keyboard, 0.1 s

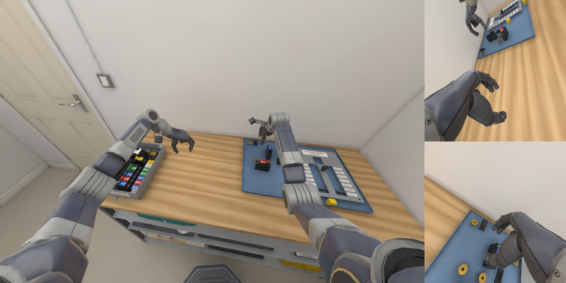R 281 541 599, 0 100 0, 22 0 98, 53, tips 15 12 124, 24 80 126, 6 81 126, -10 40 66, -22 40 59. L -150 534 508, 0 100 0, -95 0 -30, 53, tips 15 -13 125, 24 -80 126, 7 -81 126, -9 -40 66, -21 -39 59. Base. Head -3 43. Camera 672, 0 68 73, 100 0 0

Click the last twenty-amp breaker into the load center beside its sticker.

L> x1 B -2 -12 -0.8
